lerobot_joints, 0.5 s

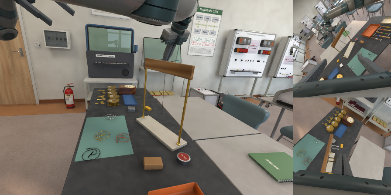R joints 85 44 -70 57 97 -76 123, 826 -376 367, 35 41 -84, 89 -42 17, 3. L joints 76 29 -44 135 -109 86 6, 522 -8 528, 45 -67 -59, -88 -21 -43, 128. Torso joints 832. Camera 124 -671 424, 83 46 -33, 50 -86 7
{"right_j1.pos": 84.8, "right_j2.pos": 43.9, "right_j3.pos": -69.8, "right_j4.pos": 57.3, "right_j5.pos": 97.4, "right_j6.pos": -75.8, "right_j7.pos": 123.4, "right_grip.pos": 2, "left_j1.pos": 75.7, "left_j2.pos": 29.2, "left_j3.pos": -43.6, "left_j4.pos": 134.9, "left_j5.pos": -108.7, "left_j6.pos": 86.3, "left_j7.pos": 6.4, "left_grip.pos": 100, "t1.pos": 832.3}

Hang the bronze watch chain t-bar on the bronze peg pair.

{"right_j1.pos": 84.5, "right_j2.pos": 42.9, "right_j3.pos": -69.4, "right_j4.pos": 55.3, "right_j5.pos": 101.3, "right_j6.pos": -82.1, "right_j7.pos": 126.1, "right_grip.pos": 0, "left_j1.pos": 75.7, "left_j2.pos": 29.2, "left_j3.pos": -43.6, "left_j4.pos": 135.0, "left_j5.pos": -108.7, "left_j6.pos": 86.3, "left_j7.pos": 6.4, "left_grip.pos": 100, "t1.pos": 832.3}
